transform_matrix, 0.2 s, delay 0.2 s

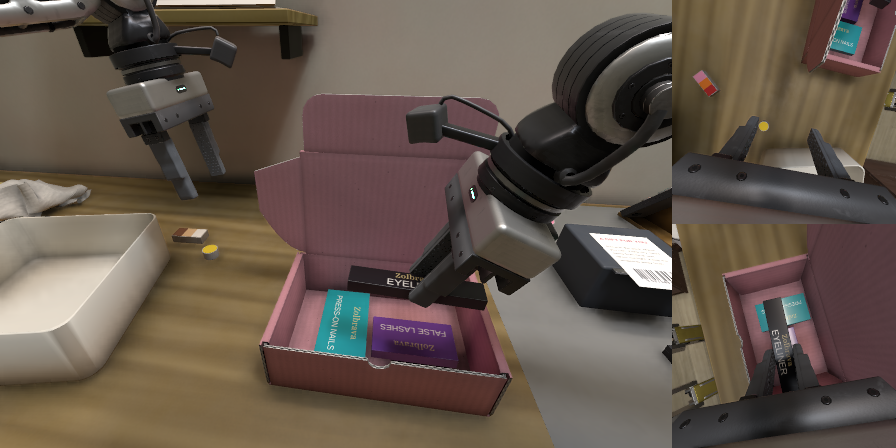R 364 -70 117, 17 38 -91, 98 -15 12, 25. L 497 206 166, -2 -20 -98, -100 9 0, 67. Base. Head 3 32. Camera 129 5 330, 85 5 -53, 6 -100 0
right matrix: 0.085 0.982 0.170 0.364 0.912 -0.145 0.384 -0.070 0.401 0.122 -0.908 0.117; gripper: 0.025
left matrix: -0.088 -0.996 -0.017 0.497 -0.975 0.090 -0.203 0.206 0.204 -0.001 -0.979 0.166; gripper: 0.067
base: 0.000 0.000 0.000
head: 0.058 0.561

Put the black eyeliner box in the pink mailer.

right matrix: 0.033 0.987 0.159 0.374 0.922 -0.092 0.377 -0.041 0.386 0.134 -0.913 0.062; gripper: 0.024
left matrix: -0.088 -0.996 -0.017 0.497 -0.975 0.090 -0.204 0.206 0.205 -0.001 -0.979 0.166
head: 0.055 0.562
